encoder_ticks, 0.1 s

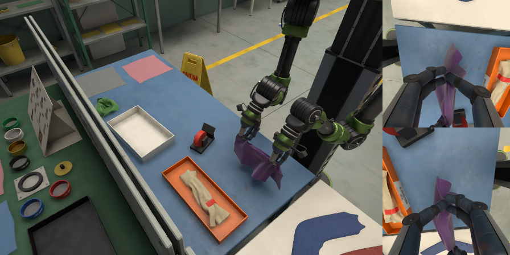R joints -24 10 124 -17 -97 -161, 493 -70 171, 0 0 -100, -100 5 0, 0, tips 0 -6 143, 12 6 144, -12 6 144. L joints -21 9 125 -13 -96 -166, 494 89 169, 0 0 -100, 100 -2 0, 0, tips 0 8 143, 12 -8 145, -12 -7 145. Torso joints 606. Base. Camera 1076 342 944, -40 -57 -72, -79 61 -3
1770,2160,3461,1851,945,219,0,0,-6,143,12,6,144,-12,6,144,1809,2146,3476,1904,960,162,0,0,8,143,12,-8,145,-12,-7,145,606,0,0,2048

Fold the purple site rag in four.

1771,2167,3465,1850,933,215,0,0,8,135,12,-5,140,-12,-5,139,1809,2152,3479,1903,950,160,0,0,-7,136,12,5,139,-12,5,140,632,0,0,2048
